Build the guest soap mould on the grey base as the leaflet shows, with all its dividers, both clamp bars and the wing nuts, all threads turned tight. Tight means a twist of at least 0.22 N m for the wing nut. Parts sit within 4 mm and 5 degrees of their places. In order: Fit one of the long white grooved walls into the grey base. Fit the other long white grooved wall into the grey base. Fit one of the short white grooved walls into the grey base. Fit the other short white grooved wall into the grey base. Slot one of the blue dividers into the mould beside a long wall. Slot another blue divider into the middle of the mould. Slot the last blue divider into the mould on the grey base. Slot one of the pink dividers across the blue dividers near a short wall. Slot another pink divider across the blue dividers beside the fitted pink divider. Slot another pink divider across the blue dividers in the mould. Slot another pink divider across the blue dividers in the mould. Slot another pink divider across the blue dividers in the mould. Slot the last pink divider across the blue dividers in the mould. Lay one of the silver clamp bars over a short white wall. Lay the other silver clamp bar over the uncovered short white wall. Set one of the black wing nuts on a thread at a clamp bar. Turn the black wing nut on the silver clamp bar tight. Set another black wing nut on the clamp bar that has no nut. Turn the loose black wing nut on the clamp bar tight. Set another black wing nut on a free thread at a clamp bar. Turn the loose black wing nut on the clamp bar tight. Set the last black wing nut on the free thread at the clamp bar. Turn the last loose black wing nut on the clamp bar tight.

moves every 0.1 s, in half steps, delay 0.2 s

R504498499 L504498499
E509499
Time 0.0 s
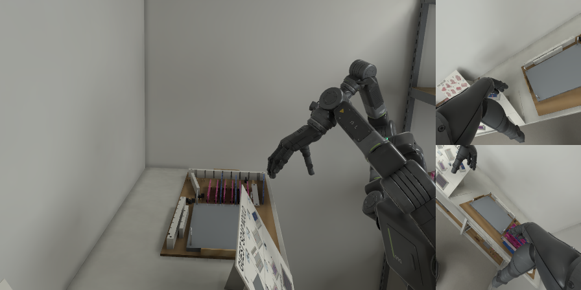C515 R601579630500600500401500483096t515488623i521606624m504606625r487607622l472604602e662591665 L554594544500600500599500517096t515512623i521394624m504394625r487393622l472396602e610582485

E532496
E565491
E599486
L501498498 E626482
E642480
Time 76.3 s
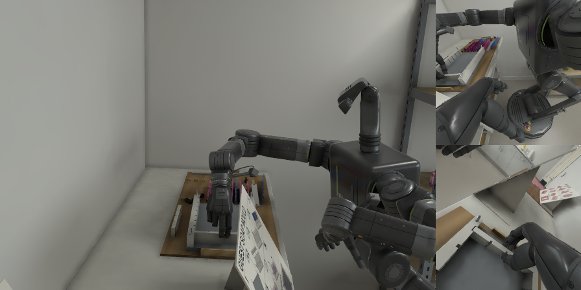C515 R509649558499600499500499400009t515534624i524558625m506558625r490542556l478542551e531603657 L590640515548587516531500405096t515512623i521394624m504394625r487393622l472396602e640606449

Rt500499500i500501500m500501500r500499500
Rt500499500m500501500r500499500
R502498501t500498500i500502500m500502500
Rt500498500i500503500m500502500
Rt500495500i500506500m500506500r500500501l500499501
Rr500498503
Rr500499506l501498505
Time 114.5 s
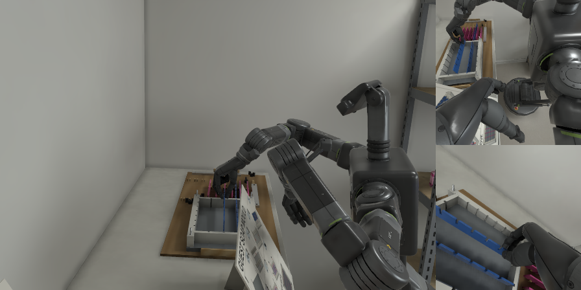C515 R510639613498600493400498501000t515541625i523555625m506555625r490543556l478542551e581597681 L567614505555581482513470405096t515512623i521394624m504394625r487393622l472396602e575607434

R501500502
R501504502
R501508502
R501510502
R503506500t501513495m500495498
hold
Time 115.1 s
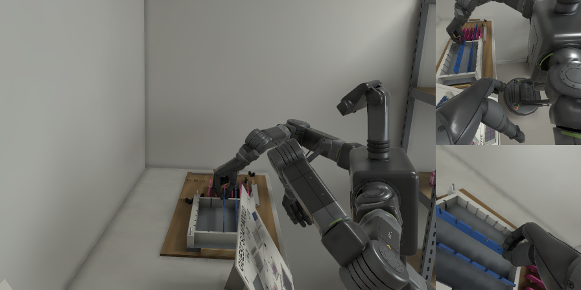C515 R510640613498600493400498501000t515541625i523555625m506555625r490543556l478542551e581597681 L567614505555581482513470405096t515512623i521394624m504394625r487393622l472396602e575607434

hold
R501508502e501498502
R501520502
R501526502498500501500
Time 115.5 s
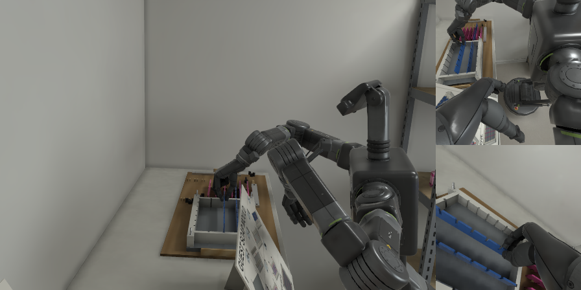C515 R510641612498600493400498501000t515541624i523555625m506555625r490543556l478542551e581598681 L567614505555581482513470405096t515512623i521394624m504394625r487393622l472396602e575607434

R501524502
R503520500
R503518500
R503514500
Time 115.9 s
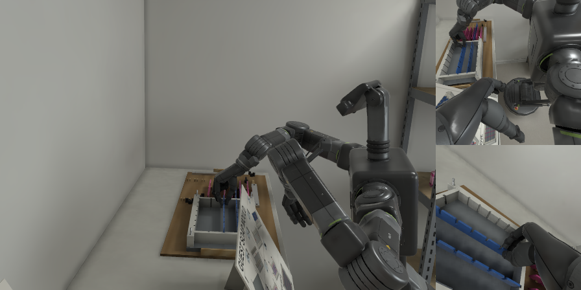C515 R510646612497600493400497501000t515541624i523555625m506555625r490543556l478542551e581599682 L567614505555581482513470405096t515512623i521394624m504394625r487393622l472396602e575607434

R503510503
hold
hold
hold
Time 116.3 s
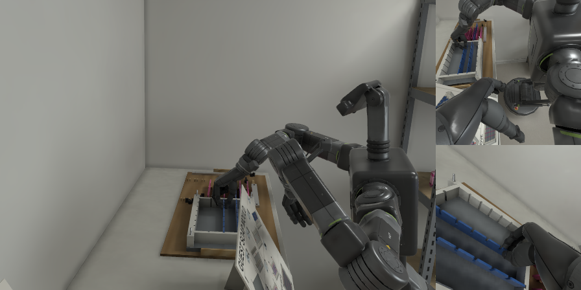C515 R510649612497600493400497501000t515541624i523555625m506555625r490543556l478542551e581601682 L567614505555581482513470405096t515512623i521394624m504394625r487393622l472396602e575607434

Rt500506498i499496499m500498499
R501498502t500499500i500499500m500499500
Ri500501500m500501500
Rt500499500i500502500m500502500
Rt500499500i500503500m500503500
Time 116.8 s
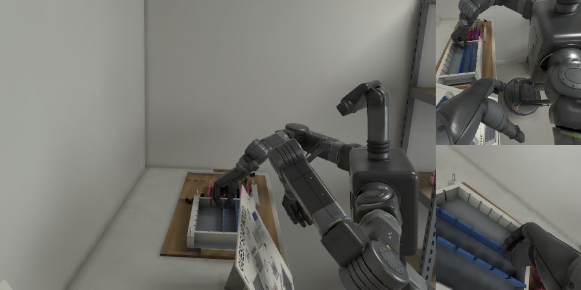C515 R510649612497600493400497501001t515540625i523555626m506555625r490543556l478542551e581601682 L567614505555581482513470405096t515512623i521394624m504394625r487393622l472396602e575607434

Rt500498500i500503500m500503500
Rt500494500i500504500m500505500r500498504l501498502
Rm500503500r500499503l500499503
Rr500498507l501498506
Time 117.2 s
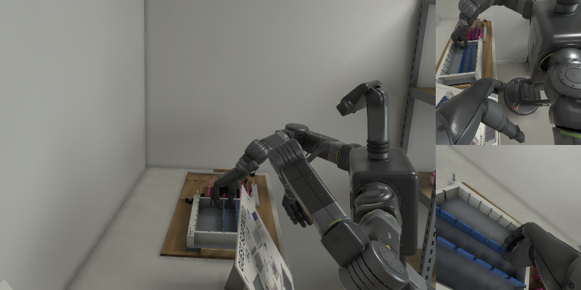C515 R510649612497600493400497501006t515538625i523558626m506558625r490543556l478542551e581601682 L567614505555581482513470405096t515512623i521394624m504394625r487393622l472396602e575607434

Rr500500504l500499504
R503482503i501500500r500500504
R503456503r500500502l500500502
R505440527r500500502
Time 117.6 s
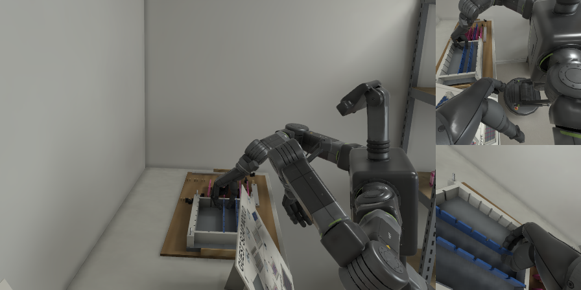C515 R510649612497600493400497501014t515533625i523561626m506561625r490541562l478540556e581601682 L567614505555581482513470405096t515512623i521394624m504394625r487393622l472396602e575607434

R511448566502500499500e545478533
R517468602503502497500r500499501l501500501e568488548
R519484617r500499501e578500550
R517492618503502500500e581508547
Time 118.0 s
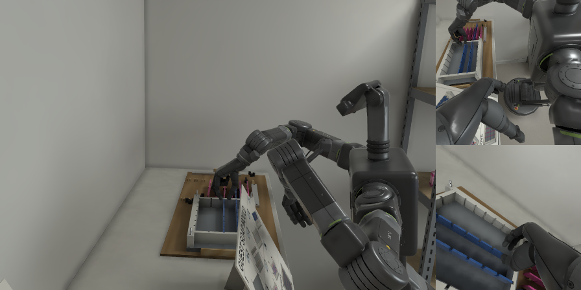C515 R511640620498600493400498501014t515533625i524561626m506561625r490541565l478540558e589597687 L567614505555581482513471405096t515512623i521394624m504394625r487393622l472396602e575607434

R517498618r500500501l500499501e577512540
R518500615504500499500
R517500618503502497500
R517498618503502497500
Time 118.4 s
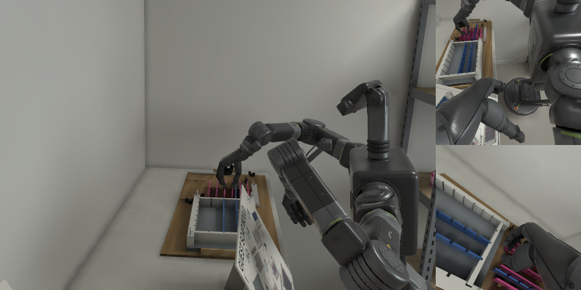C515 R515638640498600495400498502014t515533625i524561626m506561625r490540565l479539559e601598693 L567613506555581482513470405096t515512623i521394624m504394625r487393622l472396602e575607434

R517498618
R517498618504500499500
R516500617504502499500e551506512
R516504614e543502508
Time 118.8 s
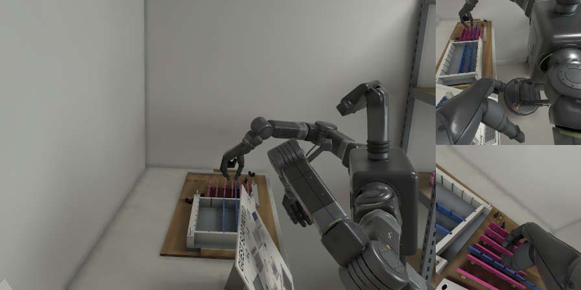C515 R519639664499600497400499503014t515533625i524561626m506561625r490541566l479539560e614601698 L567613506555581482513470405096t515512623i521394624m504394625r487393622l472396602e575607434

R515510609503502500500
R514520589
R510532562504502499500
R507530533
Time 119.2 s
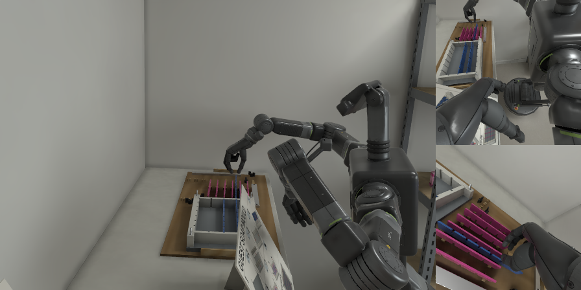C515 R523640689500600499400500504014t515533625i524561626m506561625r490541566l479539560e625603700 L567613506555581482513470405096t515512623i521394624m504394625r487393622l472396602e575607434

R502516512502500499500
hold
hold
hold
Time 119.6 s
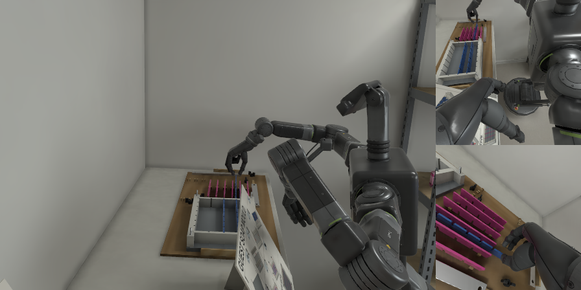C515 R524645695500600500400500504014t515533625i524561626m506561625r490541566l479539560e626605700 L567613506555581482513470405096t515512623i521394624m504394625r487393622l472396602e575607434

hold
hold
R500498497
R499498496
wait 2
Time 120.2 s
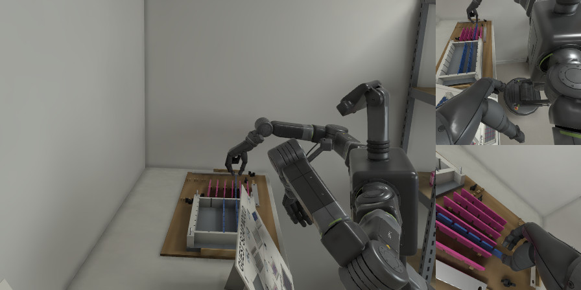C515 R524645695500600500400500504014t515533625i524561626m506561625r490541566l479539560e626605700 L567613506555581482513470405096t515512623i521394624m504394625r487393622l472396602e575607434

hold
R500512500
R499524498
R500530500
R502526499
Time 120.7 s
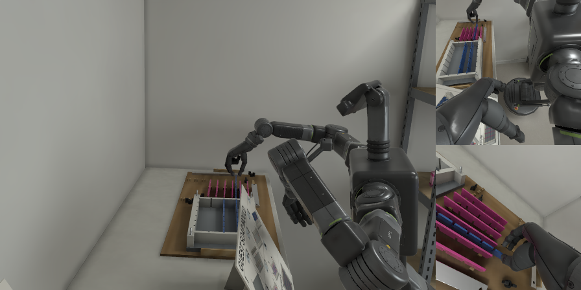C515 R524646695501600500400501504014t515533625i524561626m506561625r490541566l479539560e625605700 L567613506555581482513470405096t515512623i521394624m504394625r487393622l472396602e575607434

R502520499
R500514500t500504500i500496500m500498500
R500508500t500506500i500494500m500495500
Rt500506500i500493500
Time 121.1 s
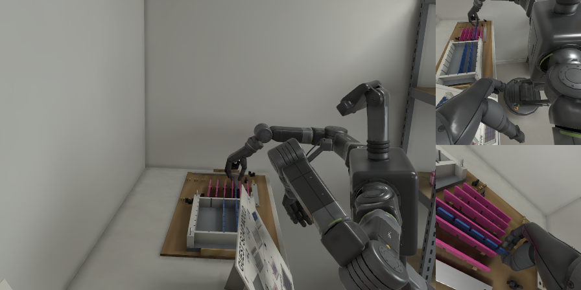C515 R524652694501600500400501504014t515533625i524561626m506561625r490541566l479539560e626606700 L567613506555581482513470405096t515512623i521394624m504394625r487393622l472396602e575607434

Rt500506499i500493499m500495500
Rt500506500i499494499m500495500
Rt500501499i499498499m500495500
Rt500504499i499497499m500500499
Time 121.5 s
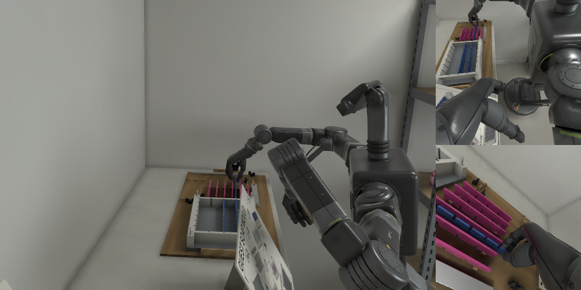C515 R524653694500600500400500504002t515538625i525554626m506555625r490541566l479539560e626606700 L567613506555581482513470405096t515512623i521394624m504394625r487393622l472396602e575607434

Rt501509496i499495498m500498498r500500499l500501499
Rt502515495i498493497m500497497r500500497l501500497
Rt502515495i498492497m500495498l501501497
R500486500r500500497
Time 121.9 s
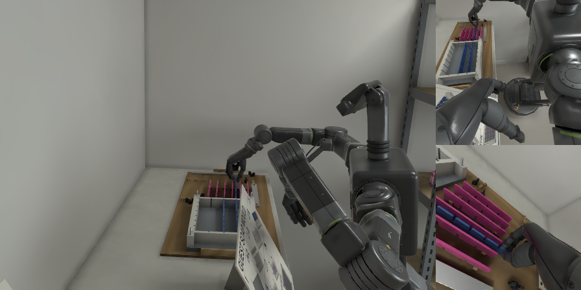C515 R524653694500600500400500504000t515539624i524554626m506554625r490541565l479539558e626606700 L567613506555581482513470405096t515512623i521394624m504394625r487393622l472396602e575607434

R500466500r500500497l501500498
R499438496l500500498
R497416487t501513495m499494497r500500497l500500498
R492414462
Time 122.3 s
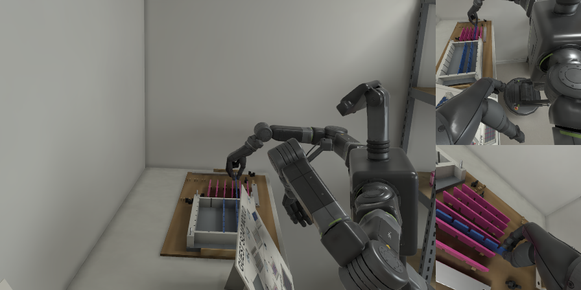C515 R524649695500600500400500504000t515540624i525554626m507555625r490540562l479539556e625606700 L567613506555581482513470405096t515512623i521394624m504394625r487393622l472396602e575607434

R483432429498500501500r500501497l500501498e469474494
R474458402498498501500e458474490
R469476391498498501500
R468486389498498501500r500501498l500501498
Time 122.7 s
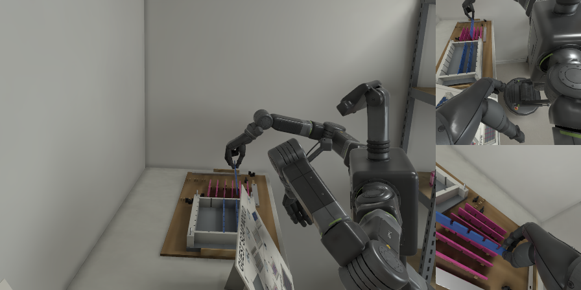C515 R521634685500600500400500504000t515540624i524553626m506554625r490541558l479540553e622602699 L567613506555581482513470405096t515512623i521394624m504394625r487393622l472396602e575607434

R469494388497500503500
R469496388
R469498388497498503500m500495498r499501499e434482474
R471498389
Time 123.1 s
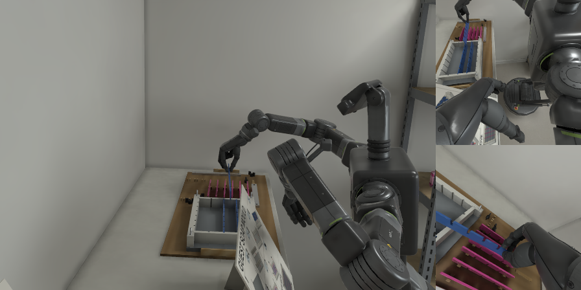C515 R514632663498600498400498503000t515540624i524553626m506554625r490542556l478541551e611599697 L567614506555581482513470405096t515512623i521394624m504394625r487393622l472396602e575606433

R469496391
R469496388498500504500
R469498388
R472500391e428486448
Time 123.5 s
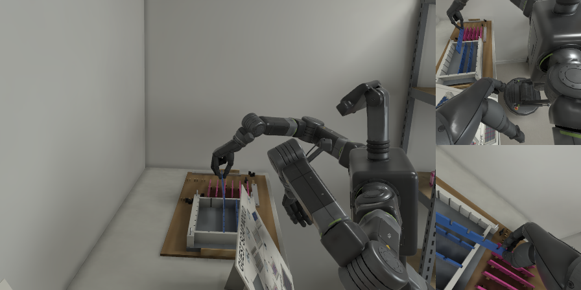C515 R507632642498600498400498502000t515540624i524553626m507554625r490543556l478542551e597596691 L567613506555581482513470405096t515512623i521394624m504394625r487393622l472396602e575607434

R473502395498498501500e433482444
R478510414497498503500
R485522437
R492524468
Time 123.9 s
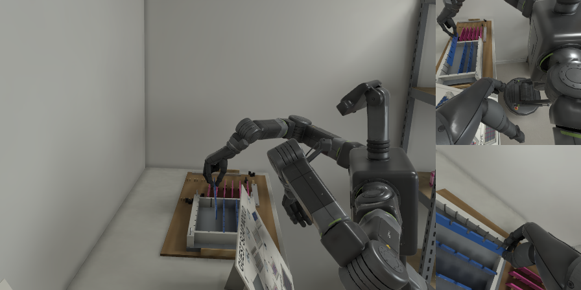C515 R500632620496600497400496502000t515540624i524553626m507554625r490543556l478542551e582593681 L567614505555581482512470405096t515512623i521394624m504394625r487393622l472396602e575607434

R497512487
R502502499
hold
hold
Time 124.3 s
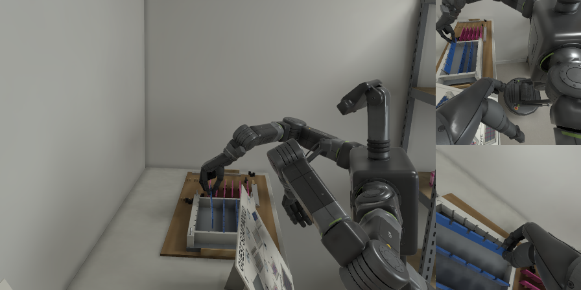C515 R498636614496600496400496502000t515540624i524553626m507555625r490543556l478542551e576594676 L567614506555581482513470405096t515512623i521394624m504394625r487393622l472396602e575606433

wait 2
R504496505
hold
R504496505
R503498503
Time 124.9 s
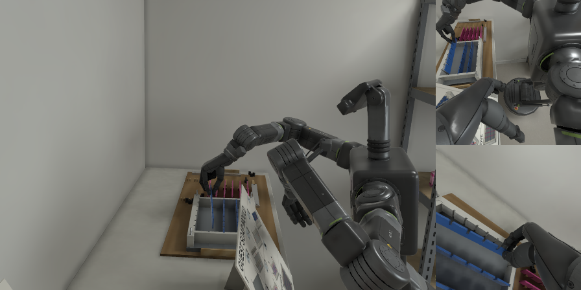C515 R498636614495600496400495501000t515540624i524553626m507555625r490543556l478542551e577594677 L567614505555581482513470405096t515512623i521394624m504394625r487393622l472396602e576606433

hold
hold
R501508502497506500500
R501514502494512499500
R503514500
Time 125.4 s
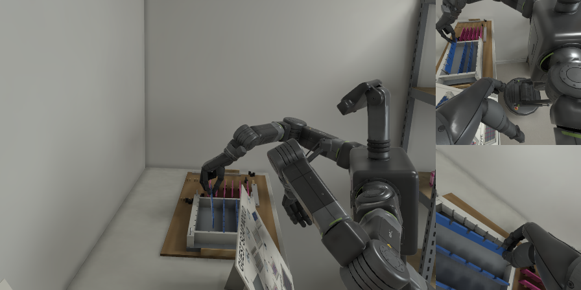C515 R498636614495600496400495502000t515540624i524553626m507555625r490543556l478542551e577594677 L567614505555581482513470405096t515512623i521394624m504394625r487393622l472396602e576606433

hold
hold
Rt503513496m499494497
hold
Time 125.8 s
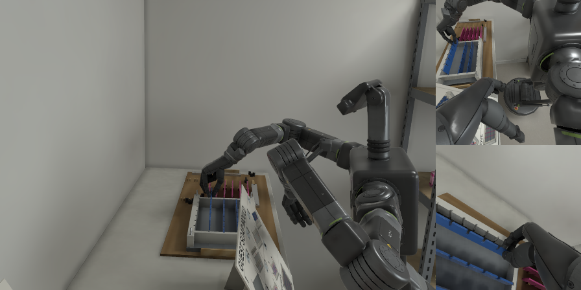C515 R498639614495600494400496507000t515540624i524553626m507554625r490543556l478542551e576596677 L567614505555581482513470405096t515512623i521394624m504394625r487393622l472396602e576606433

R501500502498502501500
R501502502
R501506502
R503508503
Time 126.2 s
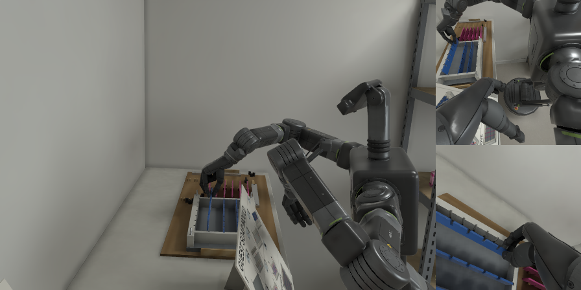C515 R498639614495600494400495508000t515540625i524553626m506554625r490543556l478542551e576596677 L567614505555581482513470405096t515512623i521394624m504394625r487393622l472396602e576606433

R504510502
R504506502
R503502500
hold
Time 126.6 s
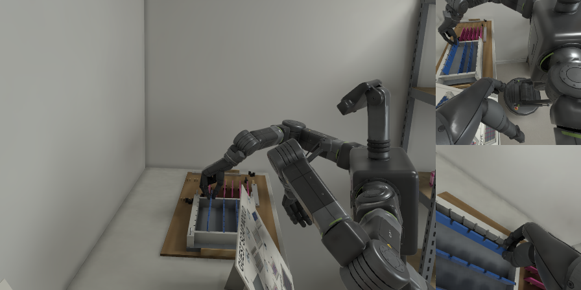C515 R498641614495600494400495508000t515540625i524553626m506554625r490543556l478542551e576597677 L567614505555581482513470405096t515512623i521394624m504394625r487393622l472396602e576606433

hold
R500498503500498497500
R501498504501498494500
hold
hold
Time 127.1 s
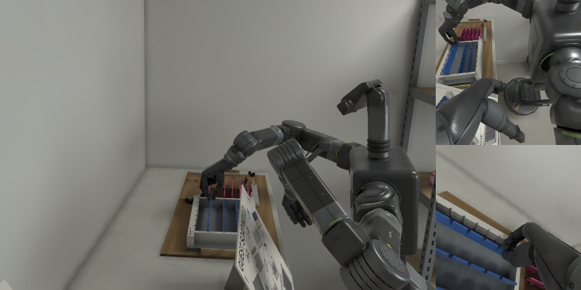C515 R498641614496600494400496507000t515540625i524553626m506554625r490543556l478542551e576597677 L567614505555581482513470405096t515512623i521394624m504394625r487393622l472396602e576606433

R503498500502500499500
hold
hold
hold
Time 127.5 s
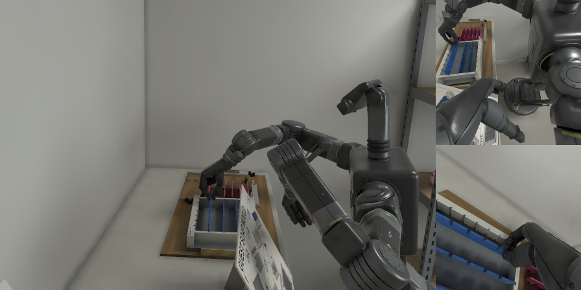C515 R498641614498600494400498507000t515540625i524553626m506554625r490543556l478542551e576597676 L567614505555581482513470405096t515512623i521394624m504394625r487393622l472396602e576606433

R501508502
R501518502
R503526500
R503524500497500500500
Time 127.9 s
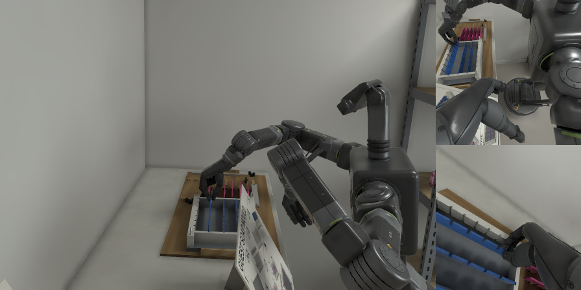C515 R498643614498600495400499507000t515539625i524553626m506554625r490543556l478542551e576597676 L567614505555581482513470405096t515512623i521394624m504394625r487393622l472396602e576606433

R503520500t501514495i498493498m500495498e500508503
R503516503e501500502
R503512503e500500500
R501506502e500504500
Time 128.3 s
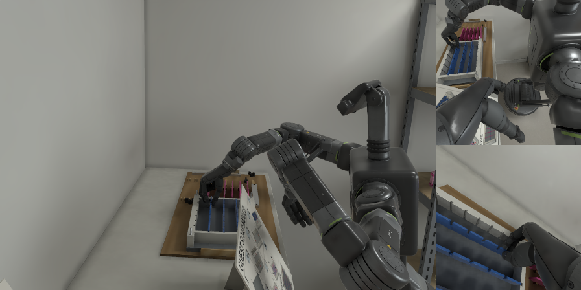C515 R498647614499600494400499507000t515540625i524554626m506554625r490543556l478542551e575600676 L567614505555581482513470405096t515512623i521394624m504394625r487393622l472396602e575606433

R503506500
hold
hold
Rt501507498i499496499m500497499
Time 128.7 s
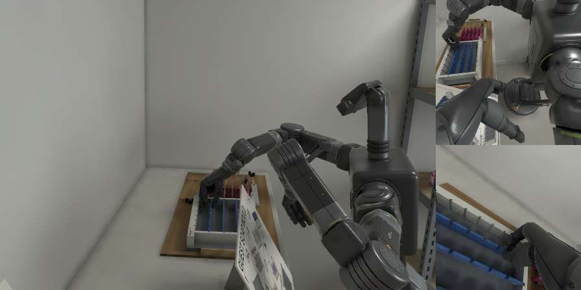C515 R498649614498600493400499507000t514540625i524553626m506555625r490543556l478542551e576600676 L567614505555581482513470405096t515512623i521394624m504394625r487393622l472396602e575607434

Rt501500500i500499500m500499500
R501498502t500499500i500501500m500501500
Rt500499500i500502500m500502500
Rt500498500i500503500m500503500
Rt500498500i500503500m500503500
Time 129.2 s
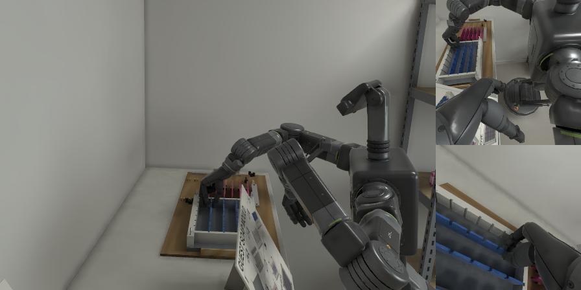C515 R498649614498600493400499507002t515538625i525554627m507555625r490543556l478542551e575600676 L567614505555581482513470405096t515512623i521394624m504394625r487393622l472396602e575607434

Rt500494500i499507500m500506500r500500503l500500502
Rt500496499i499506499m500504500r500499504l500499503
Ri500504499r500498507l501498506
Ri500501499
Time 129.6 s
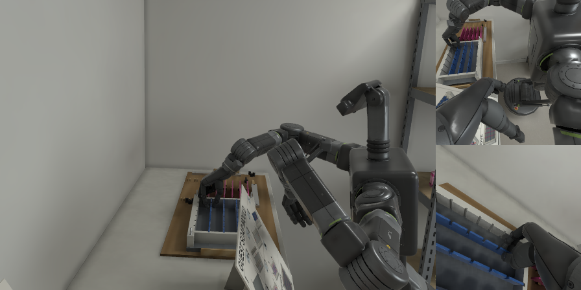C515 R498649614499600493400499507009t514535625i524558626m507559625r490543556l478542551e575600676 L567614505555581482513470405096t515512623i521394624m504394625r487393622l472396602e575607434

R503482503t501501500i500499500m500499500r500501503l500500503
R504456505r500500502l500500502
R502440527r500500502l500500502
R498448564502500499500i500499500
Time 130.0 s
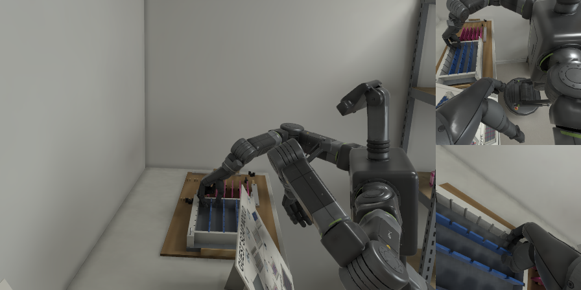C515 R498647614499600493400499507014t515533624i524561625m507561625r490541563l478540557e576599676 L567614505555581482513470405096t515512623i521394624m504394625r487393622l472396602e575607434

R495468600504498499500
R493484614r500499501e551496543
R495494619503498500500
R493498617504500499500
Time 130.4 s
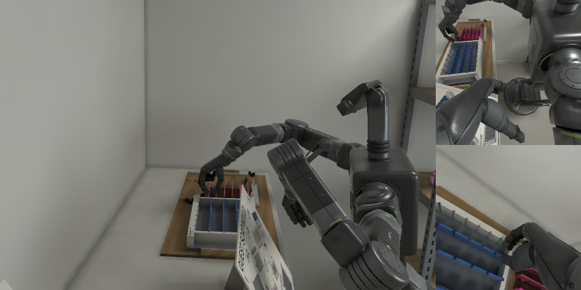C515 R498639624499600495400499506012t515534624i524560626m507561625r490541565l478540559e581597681 L567614505555581482513470405096t515512623i521394624m504394625r487393622l472396602e575607434

R495498616
R493500614504498499500
R494504612
R494510609504498499500e527508517
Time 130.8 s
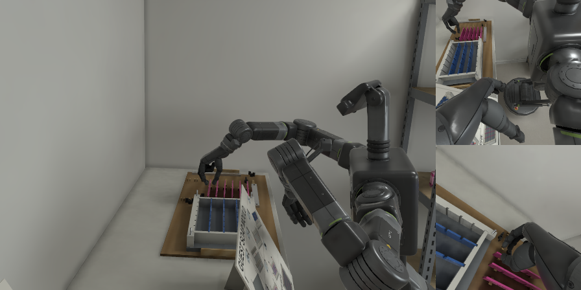C515 R497639648500600497400500506012t515534624i524560626m507561625r490540566l478540559e590598687 L567614506555581482513470405096t515512623i521394624m504394625r487393622l472396602e575607434

R496520592
R499530561
R500530531501500502500
R500516513
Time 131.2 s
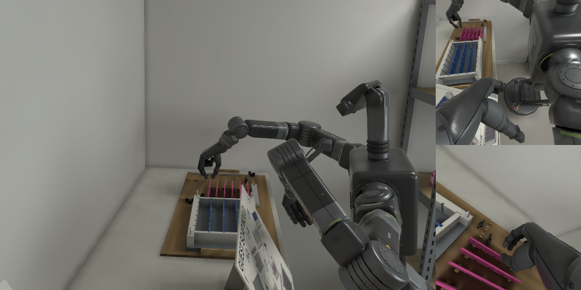C515 R496641669500600499400500504012t515534624i524560626m507561625r490540566l478540559e595600691 L567614506555581482513470405096t515512623i521394624m504394625r487393622l472396602e575607434

hold
hold
hold
hold
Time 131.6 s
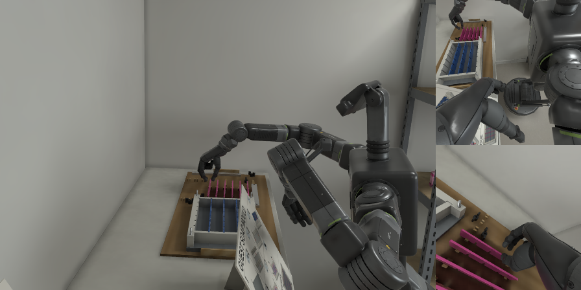C515 R496645673500600500400500504012t515534624i524560626m507561625r490540566l478540559e596602692 L567613506555581482513470405096t515512623i521394624m504394625r487393622l472396602e575607434

hold
R502498499
R502498496
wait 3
R501510502
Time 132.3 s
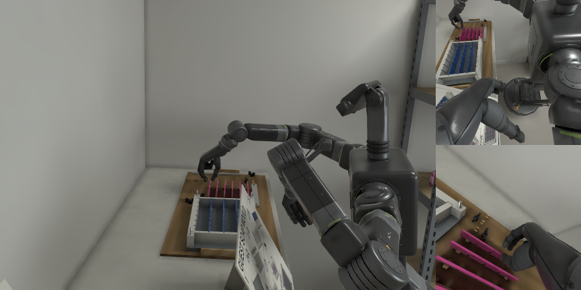C515 R496645673500600500400500504012t515534624i524560626m507561625r490540566l478540559e596602691 L567614506555581482513470405096t515512623i521394624m504394625r487393622l472396602e575607434

R501522502
R503530503
R503528500
R503520500
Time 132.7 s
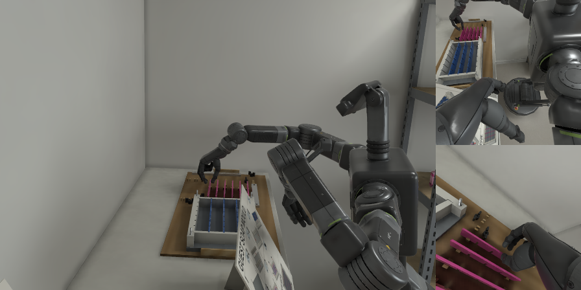C515 R496648673500600500400500504012t515534624i524560626m507561625r490540566l478540559e596603692 L567614506555581482513470405096t515512623i521394624m504394625r487393622l472396602e575607434

R503514500t500502500i500497500m500497500
R503506500t500504500i500495500m500495500
R504502499t500504500i500494500m500495500
Rt500504500i500494500m500495500
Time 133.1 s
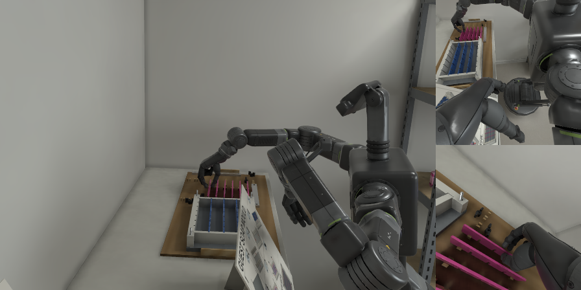C515 R496652673500600500400500504010t515535624i524559626m507559625r490540566l478540559e597605692 L567614506555581482513470405096t515512623i521394624m504394625r487393622l472396602e575607434

Rt500504500i500494500m500495500
R501498502t500500499i500498499m500499499
Rt500506498i499497498m499498498r500500499
Rt501511496i498495497m499497497r500500497l501500498
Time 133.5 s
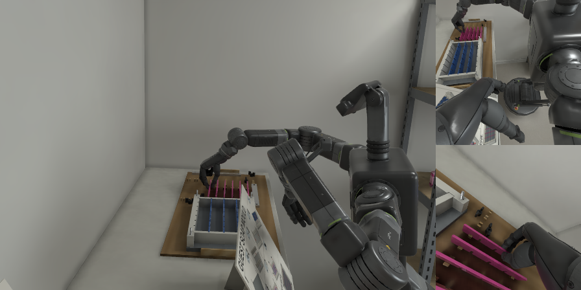C515 R496652673500600500400500504002t515537625i524553627m507554626r490540566l478540559e597605692 L567614506555581482513470405096t515512623i521394624m504394625r487393622l472396602e575607434

Rt501514495i499497497m499496498
Ri499497498r500500497l501501497
R503486500t501512496r500500497
R503464500i499494497l500500498
